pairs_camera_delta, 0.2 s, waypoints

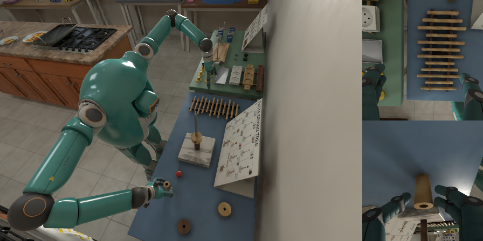R -73 328 850, 41 15 90, -80 -40 44, 41, tips 0 -29 145, 12 29 147, -12 28 146. L 200 -268 1118, 26 65 71, -32 75 -58, 126, tips 0 75 145, 12 -74 147, -12 -74 147. Base. Camera 902, -10 -63 -77

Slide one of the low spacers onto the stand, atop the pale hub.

R: position x=+0 y=+0 z=+0 grip=-20 thumb thumb_x=+0 thumb_y=+9 thumb_z=+0 index index_x=+0 index_y=-11 index_z=-1 middle middle_x=+0 middle_y=-10 middle_z=+0
